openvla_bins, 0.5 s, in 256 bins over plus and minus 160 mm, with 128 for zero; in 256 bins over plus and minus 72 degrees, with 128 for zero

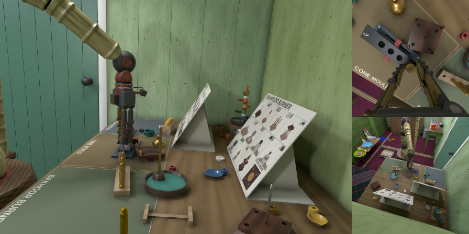R -202 73 931, -6 97 22, 62 21 -76, 38. Base. Camera 374, 6 -97 -22

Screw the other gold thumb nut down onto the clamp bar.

129 117 123 128 128 128 74 128 128 128
